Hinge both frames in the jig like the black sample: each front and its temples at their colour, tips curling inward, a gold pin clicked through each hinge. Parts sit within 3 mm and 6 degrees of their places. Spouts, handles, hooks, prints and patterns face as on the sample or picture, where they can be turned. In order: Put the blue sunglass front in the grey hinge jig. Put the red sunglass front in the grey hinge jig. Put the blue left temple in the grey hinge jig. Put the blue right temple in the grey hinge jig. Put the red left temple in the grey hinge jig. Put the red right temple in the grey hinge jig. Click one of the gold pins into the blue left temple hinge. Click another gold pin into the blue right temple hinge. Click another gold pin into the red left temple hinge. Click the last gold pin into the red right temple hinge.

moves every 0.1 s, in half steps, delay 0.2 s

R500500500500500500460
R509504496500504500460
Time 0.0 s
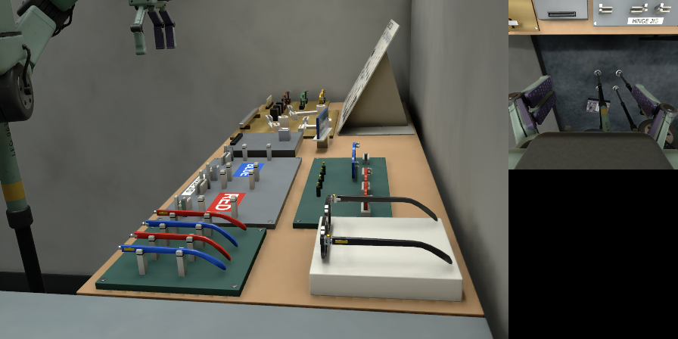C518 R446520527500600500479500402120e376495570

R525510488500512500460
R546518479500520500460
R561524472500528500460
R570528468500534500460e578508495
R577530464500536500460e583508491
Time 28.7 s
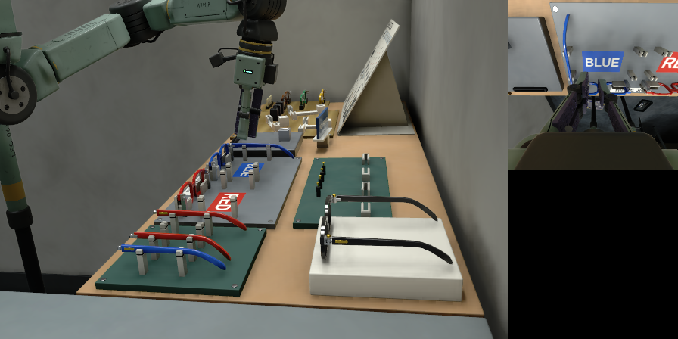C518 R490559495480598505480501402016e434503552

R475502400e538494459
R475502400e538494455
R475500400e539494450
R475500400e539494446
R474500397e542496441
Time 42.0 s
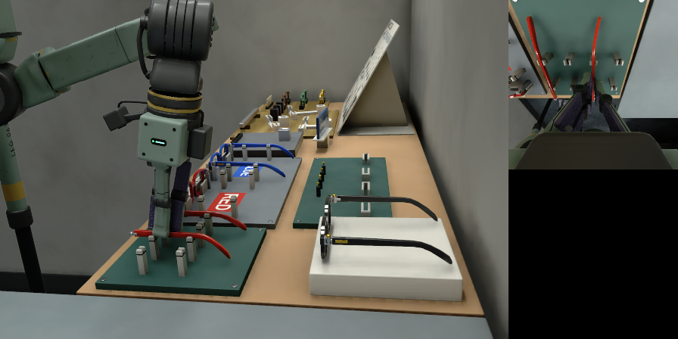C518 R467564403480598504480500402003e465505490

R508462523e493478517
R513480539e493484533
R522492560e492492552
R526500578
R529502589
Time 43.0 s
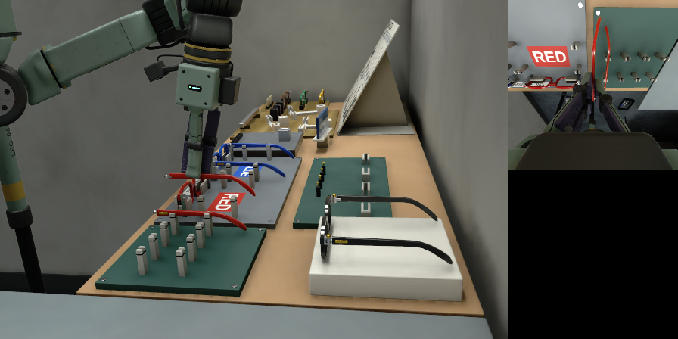C518 R477555434480598503480499402003e458503518

R532502595e471506562
R531504593e471508557
R526506581e475510546
R522510567e480512537
R516510545e484506525
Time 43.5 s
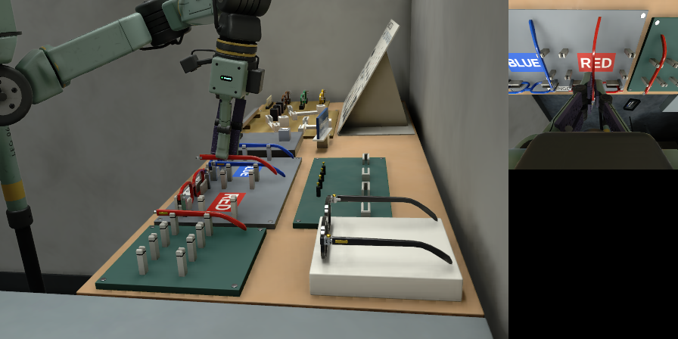C518 R486556459479598504480499402003e450505535

R510508528
R504504514
R502502505
hold
hold
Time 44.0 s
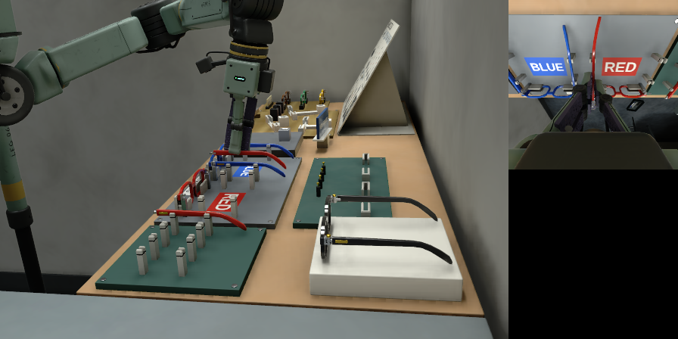C518 R489558469480598504480500402003e448506539

hold
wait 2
R497516501
R496532500
R497536501
R497528501
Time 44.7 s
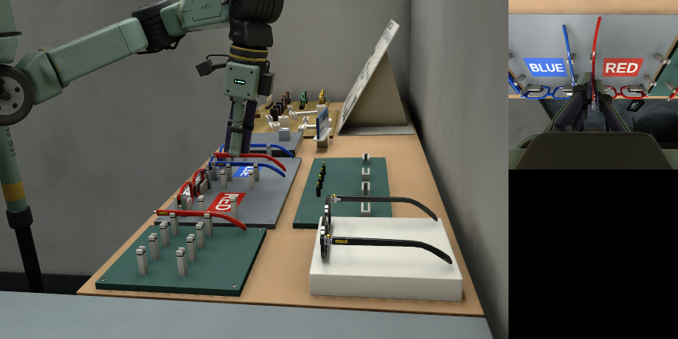C518 R488561469479598504480500402003e448508539

R497520501
R497516501
R495508502
R493502501
R490502501
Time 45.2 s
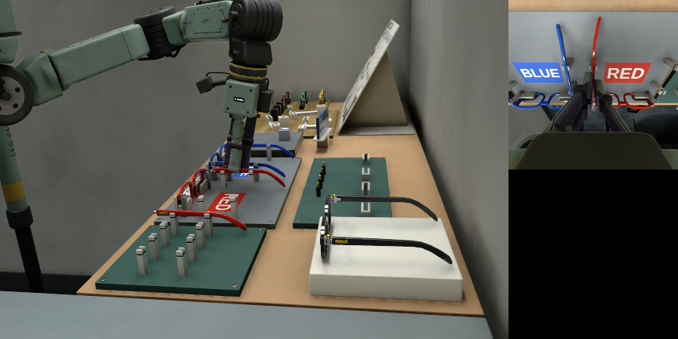C518 R488566469480598504480500402003e448511540

R490502501
hold
R497502501
hold
hold
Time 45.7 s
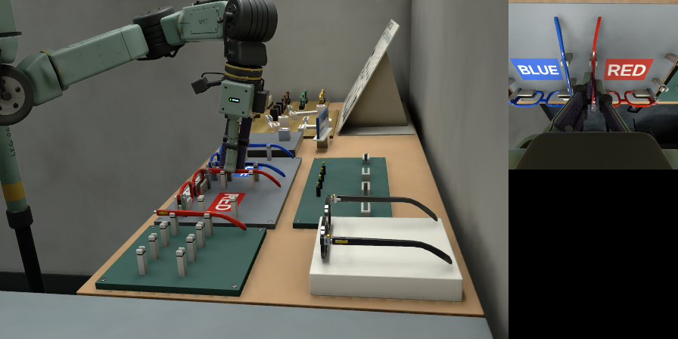C518 R486566469480598504480500402003e447511541

R500502500500500500510
hold
hold
hold
R500496500
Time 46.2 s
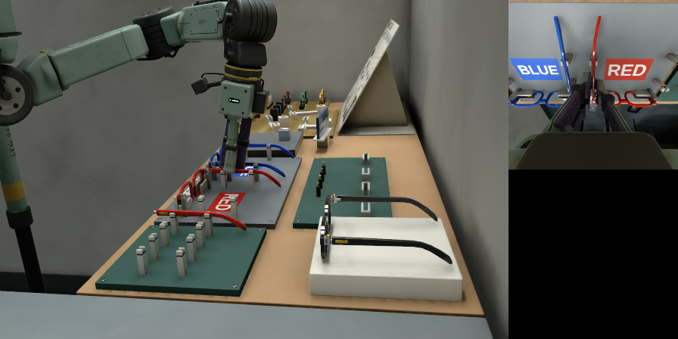C518 R486567469480598504480500402016e447511542

R499482497
R498466495e500478491
R494462481e503474486
R488470464e511480476
R481486439e522488464
